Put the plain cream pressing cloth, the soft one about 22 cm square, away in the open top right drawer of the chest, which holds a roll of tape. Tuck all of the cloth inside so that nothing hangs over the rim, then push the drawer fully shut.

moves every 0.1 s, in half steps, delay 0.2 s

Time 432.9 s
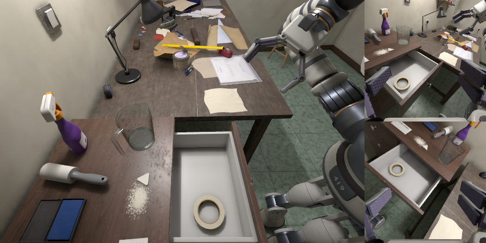C548 R552568352435573478442472576120e598567417 L566575260450529582580478557120e628603174

hold
R501510510500506498500
R502526528498514498495
R501544548496522496500
R502558566494530494500
R503568576494536492500
R505572580494538492495
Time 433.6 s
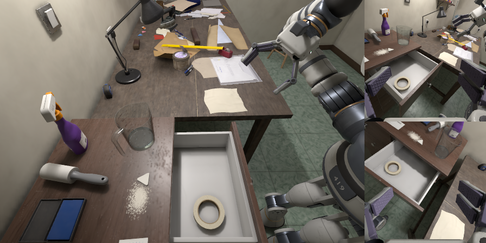C548 R552573358435574483449474582115e601570420 L566575260450529582580478557120e628603174

R505572578494538492500
R505572578494538492497
R505572578493538490500
R505570578495538490497
R505570578496538492500
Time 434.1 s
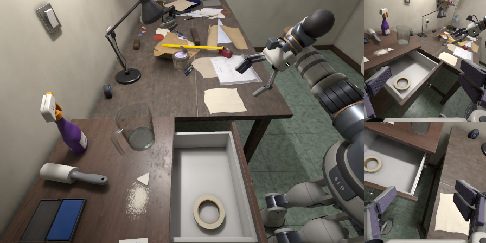C548 R553591377436577499477482596107e613584427 L566575260450529582580478556120e628603174

R505572578496540492500
R505572578494540492497
R505570576494538492494
R505570578494538492500
R507572578496538492500
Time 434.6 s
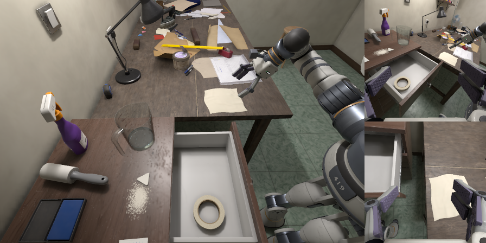C548 R554609396444581514508489599098e626595430 L566575260450529582580478557120e628603174

R505570578496538492500
R505570578496538492495
R505570578494538494500
R505572578494538494500e520502497
R504564572496536494500e514496497
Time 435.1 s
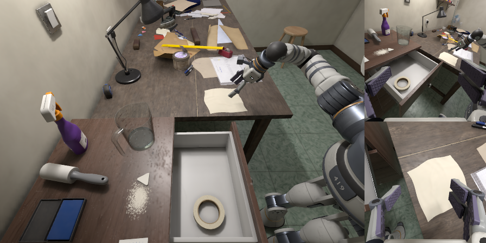C548 R555626415456586525538492592092e636601429 L566575260450529582580478557120e628603174

R504556562498532494500
R503540544498522496500
R499518522500510498497
R498502506500502500500
R498498500
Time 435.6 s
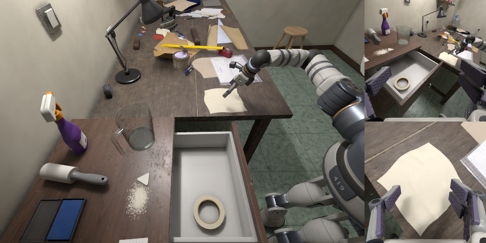C548 R556640430467589531559494580092e640601428 L566575260450529582580478557120e628603174

hold
hold
hold
R494532504
R488562509
R489572511
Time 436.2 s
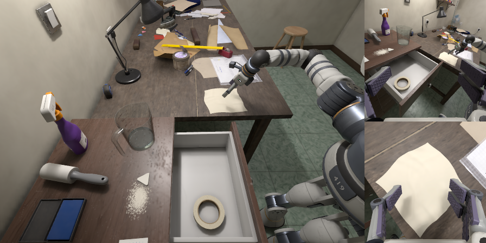C548 R556640430466589532559494580089e640601428 L566575260450529582580478557120e628603174

R490562509
R492552506
R492542506
R496526504
hold
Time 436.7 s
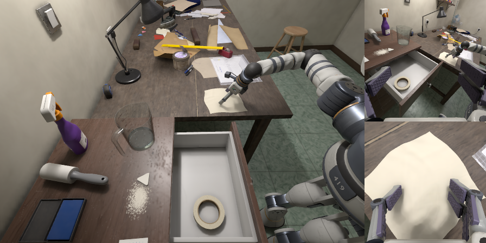C548 R553656432467589532559494580089e638601428 L566575260450529582580478557120e628603174

hold
hold
R502504500500500498490
R502498498502500498490
R502494498504500496490
R504492498506500496500
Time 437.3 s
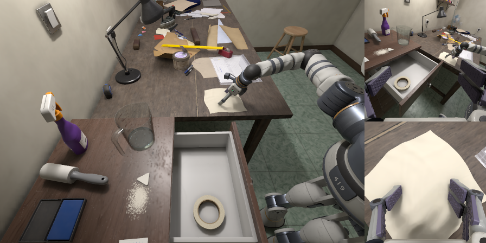C548 R553656432466589532559494580090e638601428 L566575260450529582580478557120e628603174

R502492498506500496490
R500496498506500496460
R500498496504500496460
R504498496502500498460
R506500498500500500460
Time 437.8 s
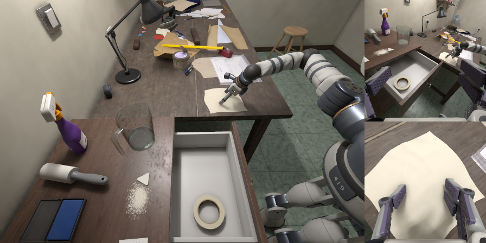C548 R553655432469588535559489580067e636601429 L566575260450529582580478557120e628603174

R504502498500500500490
R502502498500500500492
hold
hold
R500502500500500500495
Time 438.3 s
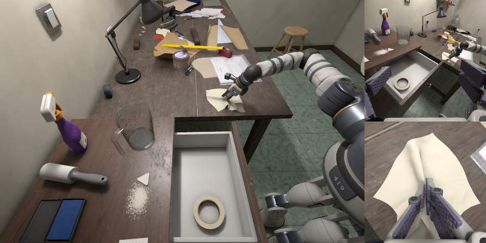C548 R554655431470588536559488580001e636601429 L566575260450529582580478557120e628603174

hold
hold
hold
R500482500
R500460500
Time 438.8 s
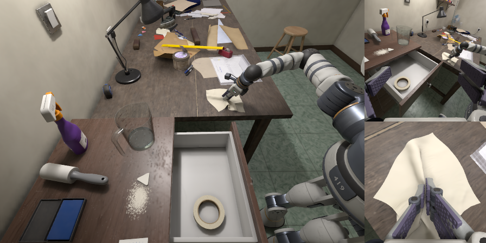C548 R554655431470588536559487580001e637601429 L566575260450529582580478557120e628603174

R498434500
R498418498
R495406490
R491398483498500500500
R484396469494502502500
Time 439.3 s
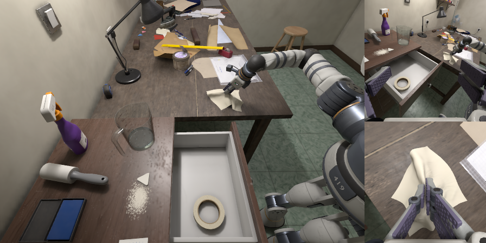C548 R554641431469588536559488580001e636601429 L566575260450529582580478557120e628603174

R480404459492502504500
R477416453490500507500
R479434455492500506500
R486460471494500504500
hold
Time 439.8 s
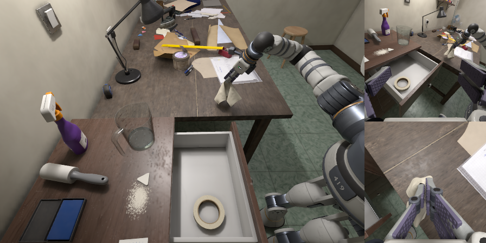C548 R550619422466589531559494580001e626596430 L566575260450529582580478557120e628603174

hold
hold
hold
R486492469
R472484436
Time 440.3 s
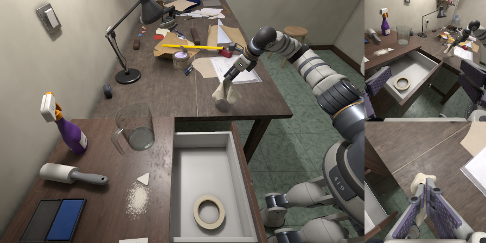C548 R549615420465589530560496580001e623594430 L566575260450529582580478557120e628603174

R458480406500496500500
R452484395500494502500
R449490389498490502500
R449496387498488504500e410468467
R449500387496486504500
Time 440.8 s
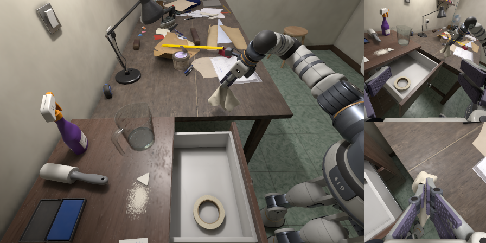C548 R541612401464588530558496582001e610588427 L566575260450529582580478557120e628603174

R449502385496486504500
R449500387498486504500e423460446
R449500387498486504500e426456438
R449500387498486504500e428466434
R449504387498486504500
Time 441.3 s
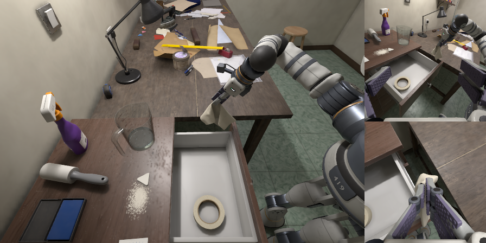C548 R528611374459588525549498587001e588579417 L566575260450529581579478557120e628603174

R451520391498484504500
R454540397498484504500
R463570416496488504500
R472592440
R484612467498496502500
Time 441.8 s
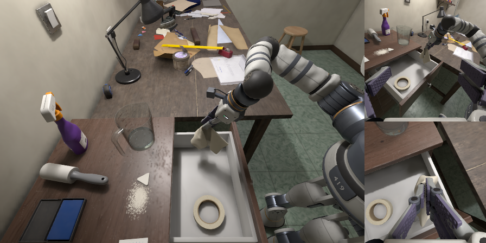C548 R517616348455587520539498592001e571574399 L566575260450529581579478557120e628603174

R493620484
R498624496e486566501
R500622500
R500612502
R500594502498500502540
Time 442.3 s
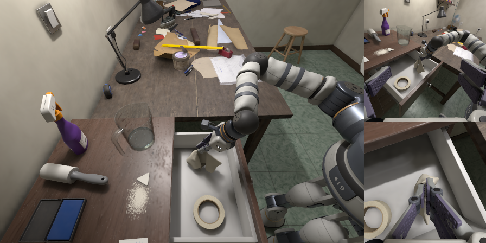C548 R514644341454587519537499593001e563585393 L566575260450529581580478557120e628603174

R500578502498500500540
R500564502500500500540
R500538502500498500540
R502516502500498500540
R500502502500500500526
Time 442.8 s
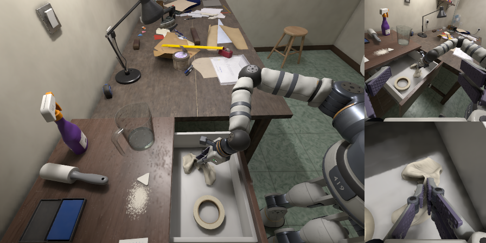C548 R514664341454587519537499593013e562596392 L566575260450529582580478557120e628603174

R500500500
hold
hold
hold
R500470500498498500500
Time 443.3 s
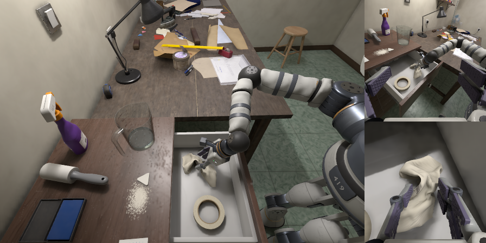C548 R514665341454587519537499593050e562597392 L566575260450529582580478557120e628603174

R500440500498496500500
R502408498500494500500
R506396496502494500500
R515390487500492500500
R531394476500492500500
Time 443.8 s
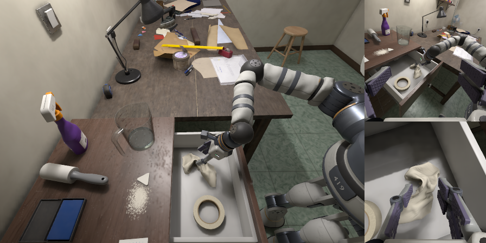C548 R514652341453587517534500594050e563592394 L566575260450529582580478556120e628603174

R554414461500488500500e503458490
R573434446502486500487
R586462437502486498500
R592482432502488498471
R594494430500488498500
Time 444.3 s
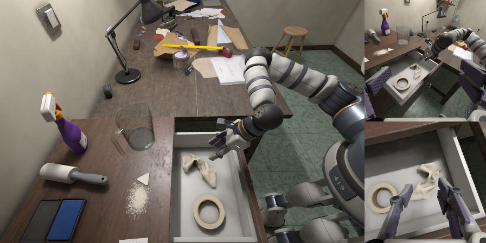C548 R526631332451586512525500597049e564580393 L566575260450529582580478556120e628602174

R596500430500488498460
R596502430500488498465e481468421
R596502430500488498480e487458411
R598504428500486498500e490462400
R592512430500486498500e496474396
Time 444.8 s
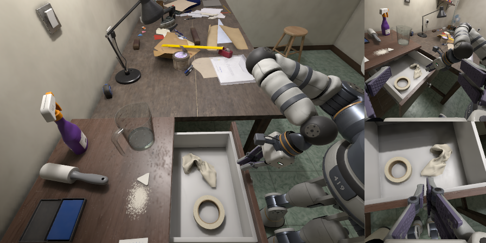C548 R549630316450586508515500599001e560573378 L566575260450529582580478557120e628602174

R573536444500488498500e491500408
R550560459500490498500
R525576476498490498500
R505580490498492498500
R494576496498494498500
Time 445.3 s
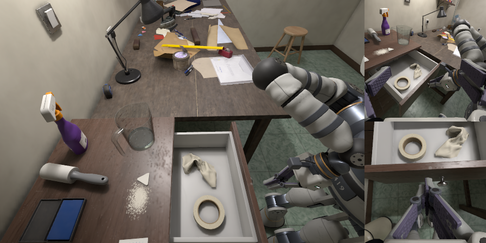C548 R566637302449586503505499600000e558569355 L566575260450529582580478557120e628603174

R492564498500494498500
R496540500
hold
R500502500498500500500
hold
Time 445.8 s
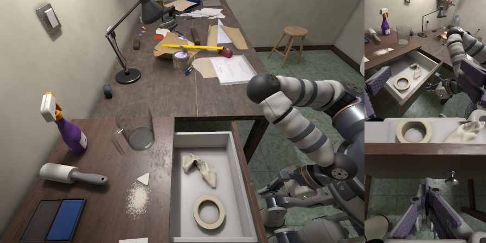C548 R565652302450587501501499600000e555578351 L566575260450529582580478557120e628603174

hold
R478500501
R454500501
R430500500500500502500
R418500501500500506500
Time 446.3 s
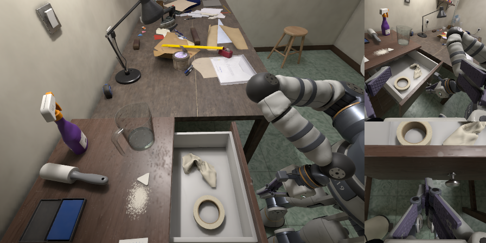C548 R563652302450587500501500600000e555579352 L566575260450529582580478557120e628603174

R394502500501500510500
R372502500499500512500
R366502500499500512500
R368502500499500512500
R368502502501500512500
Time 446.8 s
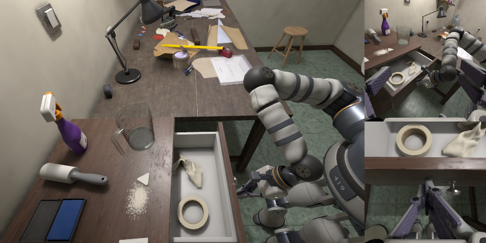C548 R542653302447585500501500600000e555579361 L567575260450529581580479557120e628603174

R366502502499500514500
R366502502499500514500
R368502502499500514500
R374502501501500512500
R384502501501500512500
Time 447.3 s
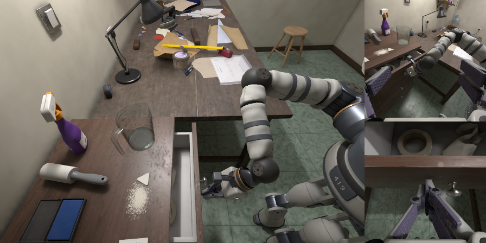C548 R513653302441581500501500600000e554582364 L567575260450529581580479557120e628603174

R408500501
R432500502498500508500
R448500501
R454500501
R464500500
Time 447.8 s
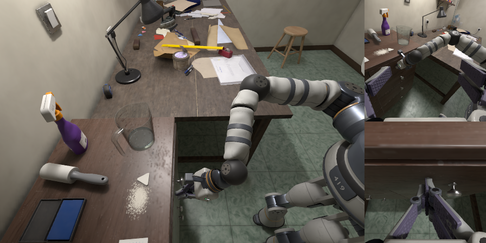C548 R493654302437578500501500600000e553586361 L567575260450529581580479557120e628603174

hold
hold
hold
R484500501500500502500
R482500501
R480500501
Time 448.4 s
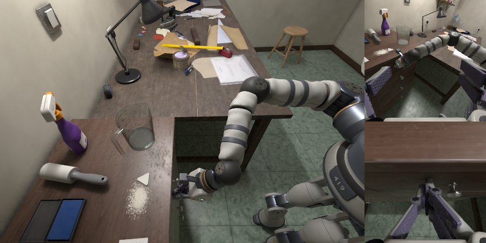C548 R489654302437577501501500600000e553587359 L567575260450529582580479557120e628603174

hold
hold
R510496501
R540490500500500502540
R578482497500500500540
R596470498500500496540
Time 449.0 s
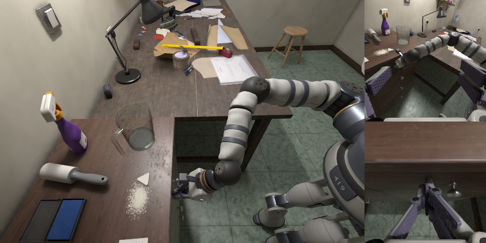C548 R490653302436577501501500600000e553587360 L567575260450529582580478557120e628603174

R600460498500500492540
R594456498501500490540
R584458497501500490540
R568466498502500492540
R542480500502500494540
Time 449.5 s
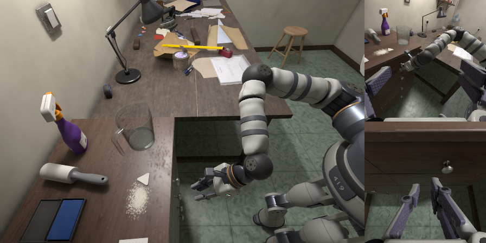C548 R511646302439579500501501600035e555578365 L566575260450529582580478556120e628603174

R518492501500500496540
R504500500500500498535
hold
hold
hold
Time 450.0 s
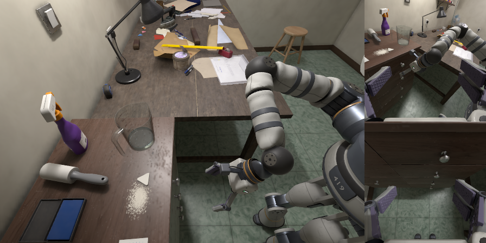C548 R520641302442581500501500600112e557574366 L566575260450529582580478557120e628603174

hold
hold
hold
hold
hold
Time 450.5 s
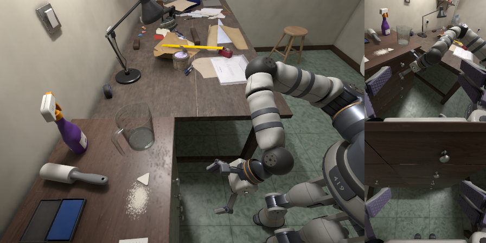C548 R520641302442581500501500600120e557574366 L566575260450529582580478557120e628603174

hold
hold
hold
hold
hold
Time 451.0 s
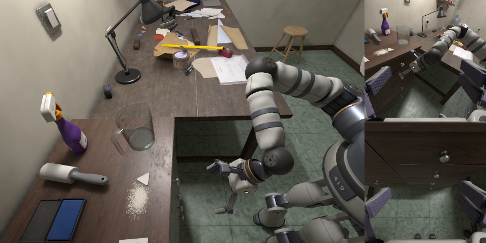C548 R520641302442581500501500600120e557574366 L566575260450529582580478557120e628603174

done
